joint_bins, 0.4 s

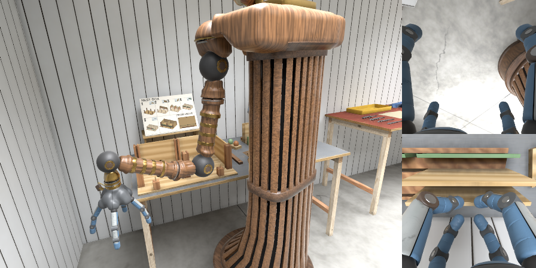R joints 83 94 -117 99 90 -63 -9, 539 -626 216, -1 0 -100, 91 41 -1, 33, tips 0 -26 179, 26 0 179, 0 26 179, -26 0 178. L joints 84 6 -4 107 1 -113 73, 161 719 80, 0 0 -100, 89 -45 0, 195, tips 0 110 179, 110 0 179, 0 -110 179, -110 0 179. Torso joints 457. Base. Camera -666 903 683, 76 -58 -30, -62 -78 -7

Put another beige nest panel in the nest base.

128 126 128 125 128 128 126 42 128 128 128 128 128 128 128 128 128 128 128 128 128 128 128 128 128 128 128 255 128 128 128 128 128 128 128 128 128 128 128 128 128 128 128 128
